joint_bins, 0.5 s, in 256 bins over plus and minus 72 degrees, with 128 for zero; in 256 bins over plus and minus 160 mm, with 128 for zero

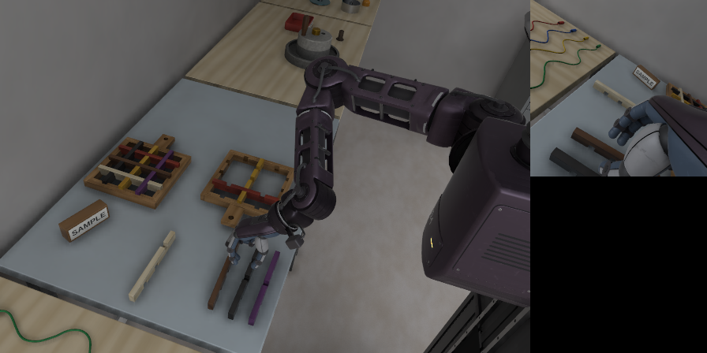R joints 85 24 -116 125 29 -74 124, 419 26 966, 0 23 -97, 100 -1 0, 25, tips 12 20 105, 20 58 105, 5 58 105, -8 33 55, -18 33 50. Torso joints 760. Base. Camera 297 517 1653, 16 -73 -67, -95 -30 10

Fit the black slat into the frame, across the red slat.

115 125 122 116 114 134 131 80 128 128 128 128 128 128 128 128 128 128 128 128 128 128 128 129 128 128 128
